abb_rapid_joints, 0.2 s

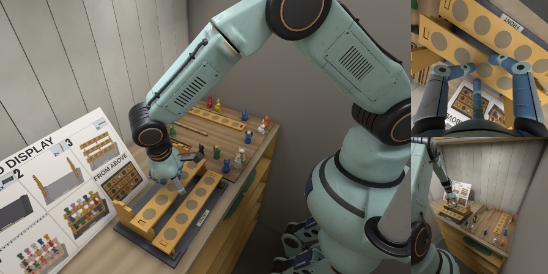R joints -38 41 90 -18 54 -41, 436 281 108, 0 -24 -97, 0 97 -24, 38, tips 0 -16 142, 30 10 147, -31 11 147. Torso joints 309. Base. Camera 118 630 643, 40 -67 -62, -86 -51 0
MoveAbsJ [-37.6,41.4,89.8,-17.8,54.4,-40.9], vmax, fine, tool0;
g_MoveTo 37.6;
Set_thumb [0.0,-15.8,142.3];
Set_index [30.2,9.6,146.6];
Set_middle [-31.0,11.1,146.7];
Set_torso [308.7];
Set_base [0.0,0.0,0.0];

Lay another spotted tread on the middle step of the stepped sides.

MoveAbsJ [-37.5,41.7,89.9,-17.8,54.0,-40.9], vmax, fine, tool0;
g_MoveTo 22.2;
Set_index [11.6,6.3,140.4];
Set_middle [-12.6,7.1,141.0];
Set_base [-0.1,0.0,0.0];
